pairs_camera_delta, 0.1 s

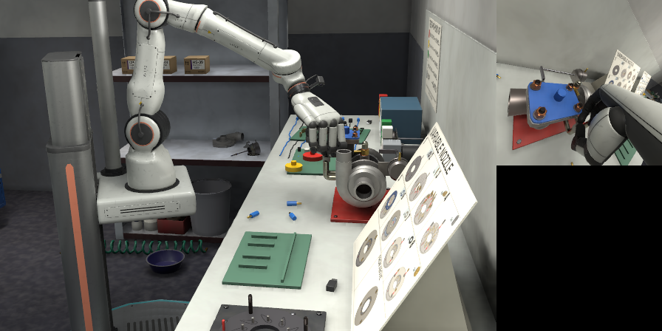R 221 -18 1711, 7 97 25, 57 16 -81, 0, tips 24 56 149, 27 79 152, 9 61 99, -14 57 89, -30 55 81. Base. Camera 1450, -3 -95 -30

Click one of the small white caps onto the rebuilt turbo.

position x=-2 y=+12 z=+3 rotation rx=+0.0 ry=+0.0 rz=+0.8 grip=+14 thumb thumb_x=+1 thumb_y=-15 thumb_z=+7 index index_x=-3 index_y=+14 index_z=+6 middle middle_x=+0 middle_y=+1 middle_z=+6 ring ring_x=+0 ring_y=+0 ring_z=+4 little little_x=+1 little_y=+0 little_z=+4 | base forward=+0 left=+0 turn_left=+0.0
